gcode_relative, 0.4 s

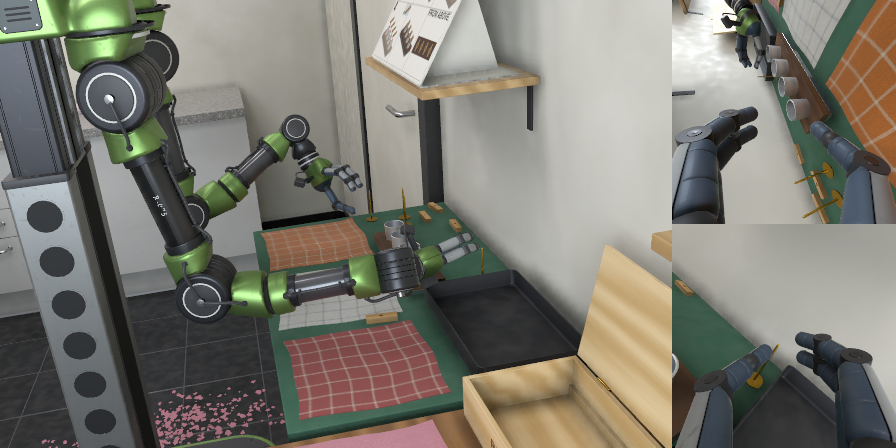R 672 -156 103, 90 44 -1, 35 -71 61, 26, tips 0 -22 145, 12 21 147, -12 21 147. L 506 188 122, 54 -76 -37, -14 35 -93, 58, tips 0 38 146, 12 -36 146, -12 -37 147. Base. Camera 260 -1405 695, 12 92 -37, 98 -16 -10

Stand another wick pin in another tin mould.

T1 G91 G1 X0.0 Y0.0 Z0.0 A0.0 B0.0 C0.0 S26.0
T2 G91 G1 X-4.2 Y24.2 Z-2.8 A-10.7 B5.1 C11.0 S58.3
